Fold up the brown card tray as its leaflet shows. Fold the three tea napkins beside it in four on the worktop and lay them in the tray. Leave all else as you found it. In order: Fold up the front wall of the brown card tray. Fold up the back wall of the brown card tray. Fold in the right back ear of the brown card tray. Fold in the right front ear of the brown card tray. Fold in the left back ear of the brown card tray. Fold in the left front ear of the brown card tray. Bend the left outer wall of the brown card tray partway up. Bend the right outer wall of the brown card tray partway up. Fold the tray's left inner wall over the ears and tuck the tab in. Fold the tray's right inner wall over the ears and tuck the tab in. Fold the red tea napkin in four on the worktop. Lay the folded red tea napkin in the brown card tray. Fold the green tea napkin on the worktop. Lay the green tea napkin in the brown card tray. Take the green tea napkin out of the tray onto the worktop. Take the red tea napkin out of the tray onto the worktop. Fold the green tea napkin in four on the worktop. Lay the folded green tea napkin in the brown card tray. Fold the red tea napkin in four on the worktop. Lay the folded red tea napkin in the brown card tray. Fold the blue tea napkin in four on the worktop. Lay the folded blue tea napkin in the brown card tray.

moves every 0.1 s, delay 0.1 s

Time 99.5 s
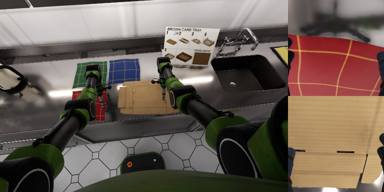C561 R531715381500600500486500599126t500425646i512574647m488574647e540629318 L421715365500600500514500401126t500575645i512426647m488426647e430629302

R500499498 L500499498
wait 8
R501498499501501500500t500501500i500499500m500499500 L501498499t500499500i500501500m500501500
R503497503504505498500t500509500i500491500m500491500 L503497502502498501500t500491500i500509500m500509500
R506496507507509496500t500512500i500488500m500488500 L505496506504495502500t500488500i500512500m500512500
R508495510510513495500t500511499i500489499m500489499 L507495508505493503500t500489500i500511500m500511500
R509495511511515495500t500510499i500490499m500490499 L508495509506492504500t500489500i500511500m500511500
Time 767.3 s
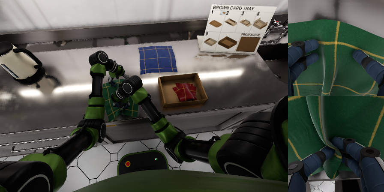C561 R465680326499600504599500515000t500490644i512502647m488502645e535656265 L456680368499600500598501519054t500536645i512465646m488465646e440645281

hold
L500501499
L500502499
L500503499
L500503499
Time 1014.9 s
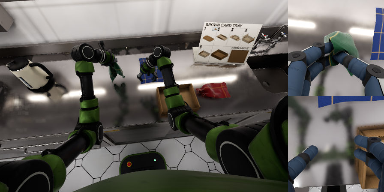C561 R507679380500600500599500511056t500463646i512536647m488536646e543643300 L450647388492584553599500515000t500504642i512494645m488494647e442645281

R500499499 L503523481
L503524478498501500500
L503525476497501500500
L504526473496500500500
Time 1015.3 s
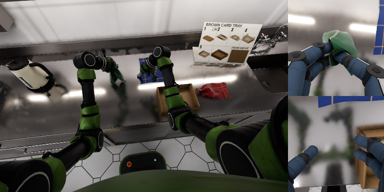C561 R507679380500600500599500511056t500463646i512536647m488536646e543643300 L451655382493585551599500515000t500504642i512494645m488494647e442648275

L504526471496500499500
L505527469496500499500
L505528468496500499500
L505529467495500499500
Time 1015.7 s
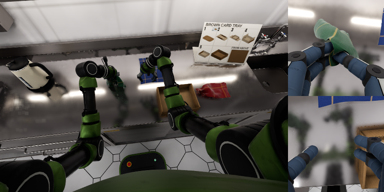C561 R507679380500600500599500511056t500463646i512536647m488536646e543643300 L452663374493588548599500514000t500504642i512494645m488495647e443651267

L505530466495500499500
L505530466494500499500
L505530466495500500500
L505530466495500500500
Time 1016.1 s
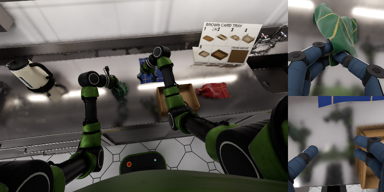C561 R506679380500600500599500511056t500463646i512536647m488536646e543643300 L453673364494590543599499514000t500504642i512494645m488495647e443654257

L505530465494500499500
L505529465494500499500
L505528465494500499500
L505527466494500499500
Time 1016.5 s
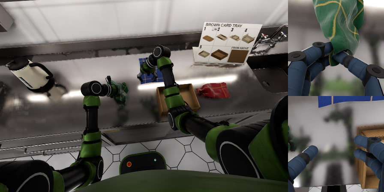C561 R506679380500600500599500511056t500463646i512536647m488536646e543643300 L455682354495592538599500515000t500504642i512494645m488495647e444655247

L505526468494500499500
L505524469494500499500
L505523470493500499500
L504521471493500499500
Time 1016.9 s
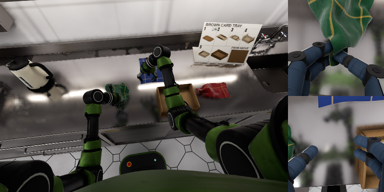C561 R506679381500600500599500511056t500463646i512536647m488536646e543643300 L456690343496595532599500515000t500504642i512494645m488495647e444656239

L504520473493500499500
L504519474493500499500
L504517476494500499500
L503516478493500499500
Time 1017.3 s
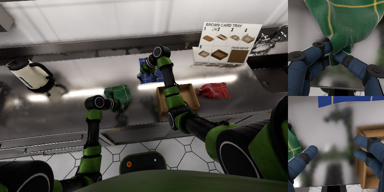C561 R506679381500600500599500511056t500463646i512536647m488536646e543643300 L457697335497597525599500515000t500504642i512494645m488495647e445656233

L503515480493500499500
L503514482492500499500
L503513482492500499500
L502511484492500499500
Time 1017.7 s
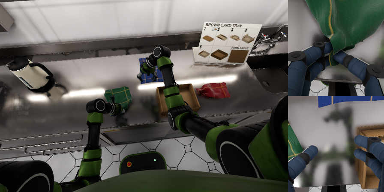C561 R506679381500600500599500511056t500463646i512536647m488536646e543643300 L458702329498598518599500515000t500504642i512494645m488495647e445656230

L502507488494500499500
L501504493
hold
hold
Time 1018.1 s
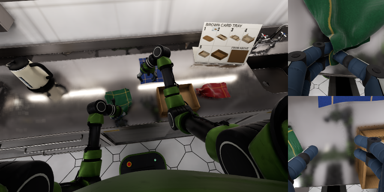C561 R506679381500600500599500511056t500463646i512536647m488536646e543643300 L459705324499599511599500515000t500504642i512494645m488495647e445656230

hold
R492500497500499500500t500503500i500497500m500497500
R483500496t500507499i500495499m500495500
R474501494500498500500t500503500i500497500m500498500
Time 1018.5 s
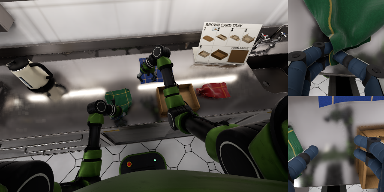C561 R506679380500600500599500512054t500464646i512535647m488535646e543643300 L459705324499599510599500515000t500504642i512494645m488495647e445656230

R469502494500497500500t500508498i500494499m500494499
R466503493500496500500t500498500i500501500m500501500
R462504492500496500500i500501500m500501500
R458505491500496500500t500496501
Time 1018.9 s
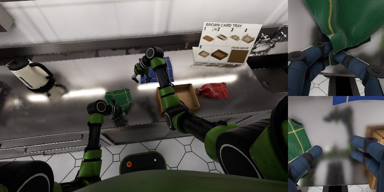C561 R496680379500600500599500515046t500469645i512531646m488531646e539642301 L459705324499599510599500515000t500504642i512494645m488495647e445656230

R455506490500495500500
R451507489500495500500
R449509489500495500500
R448510489500495500500
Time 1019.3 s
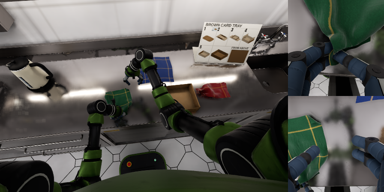C561 R482682376500600500598500520050t500466645i512532646m488533646e534641301 L459705324499599510599500515000t500504642i512494645m488495647e445656230

R448510489500495501500
R449511488500494501500
R451511489500495501500
R455512489500495500500
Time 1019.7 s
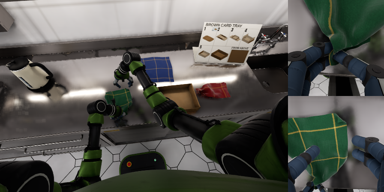C561 R466686373500600499597500525050t500466646i512532646m488533646e527637303 L459705324499599510599500515000t500504642i512494645m488495647e445656230

R459512490501495500500
R463512490
R467511491501496501500
R470510492500497501500
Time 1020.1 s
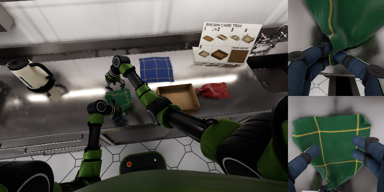C561 R453690370501600500595499530050t500466646i512532646m488533646e519633304 L459705324499599510599500515000t500504642i512494645m488495647e445656230

R474509493500497501500
R482506495
hold
hold
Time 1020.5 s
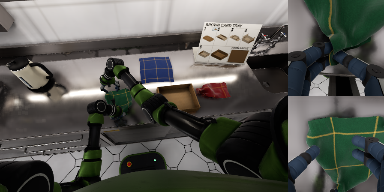C561 R445693369500600499594500533050t500466646i512532646m488533646e514629306 L459705324499599510599500515000t500504642i512494645m488495647e445656230

hold
hold
R501499499
hold
R501499499
R502499499
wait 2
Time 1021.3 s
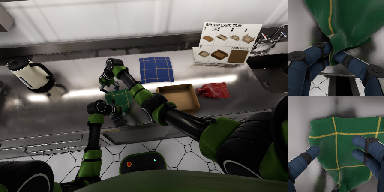C561 R444693368500600500594500533050t500466646i512532646m488533646e514629306 L459705324499599510599500515000t500504642i512494645m488495647e445656230

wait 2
R501503499
R501507499
R500512499
R500515499500501500500
